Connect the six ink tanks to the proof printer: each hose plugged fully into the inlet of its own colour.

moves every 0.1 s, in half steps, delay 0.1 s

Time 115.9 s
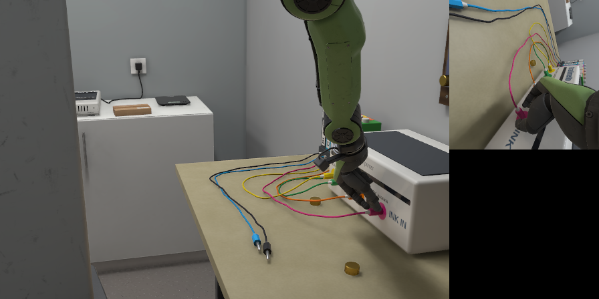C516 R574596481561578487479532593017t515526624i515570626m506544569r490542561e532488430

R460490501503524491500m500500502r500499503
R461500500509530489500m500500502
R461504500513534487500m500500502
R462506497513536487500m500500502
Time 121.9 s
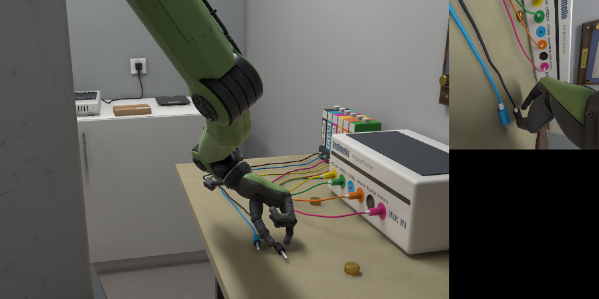C516 R526610467517573434596501526009t515529624i515564625m506544574r490540566e500529433

R498512501t500504500i500496500
R498506501t500504500i500495500
Rt500505500i501494500
hold
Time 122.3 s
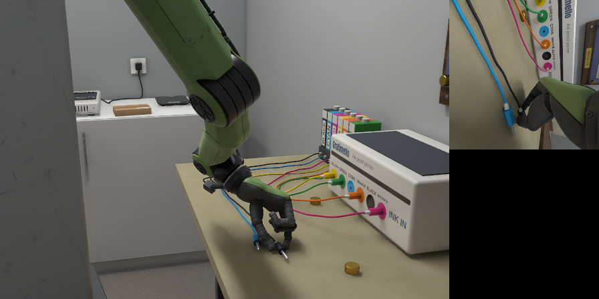C516 R526611467516574434596503527005t515533624i515562626m506544574r490540566e500529433

R500504500t500501500i501495499
Rt501506498i502491497m500500498r500500498
Rt501511496i502487495m500500497r500500497
Rt501513496i502486495
Rt501513496i503484495m500500497r500500497
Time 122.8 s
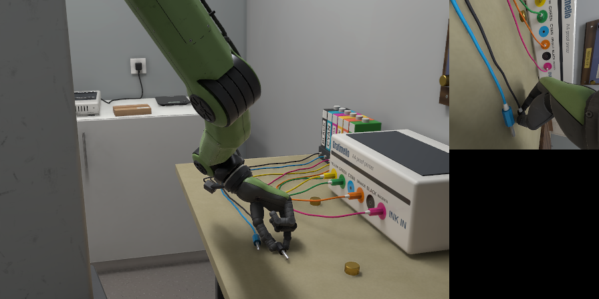C516 R526611467516574434596502527003t515534624i515561626m506544573r490540565e500529433

R497502499m500500497r500500497
R497496499m500500497
R497486499499498498500m500500497r500500497
R501468502497496495500t501511497i501488496m500500497
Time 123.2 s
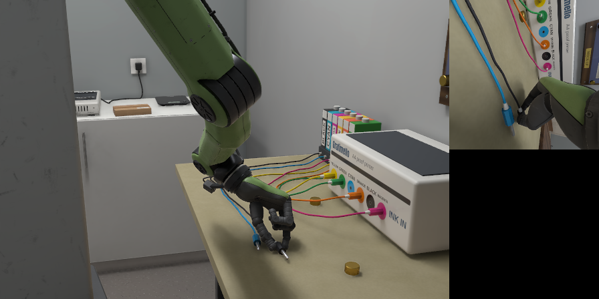C516 R526611467517574434596502527003t515534624i516560626m506544569r490540561e500529433

R506454505494492495500t501507498i501492497m500500497r500501497
R516450513493482497500t501506498i501493498m500500497
R527452518493474500500i501493498r500501499
R532456522494466502500t501507498m500500499r500501500
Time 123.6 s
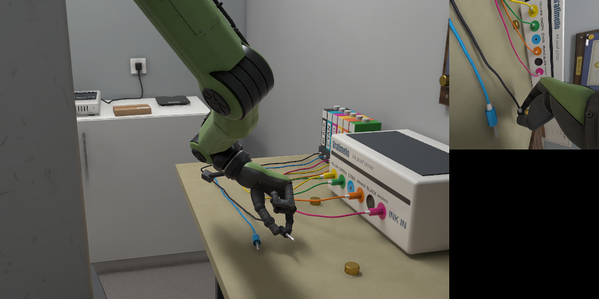C516 R529602469525571434593501536004t515533624i516560626m507544566r490541558e504526431

R536460524492462503500
R536468524492460503500
R533474523491462504500
R532482522491462504500
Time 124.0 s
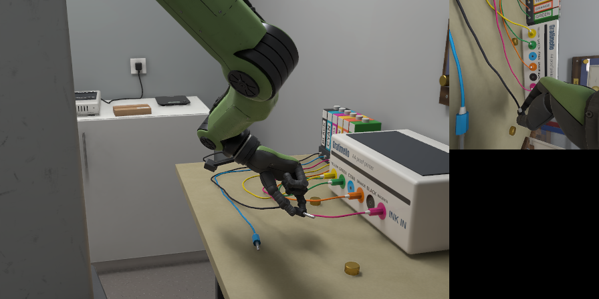C516 R536594474540568439581505559004t515533624i516560626m507544565r490542558e513518429

R531488520492460506500
R531494520492460506500
R530496518492460506500
R531500517492462506500
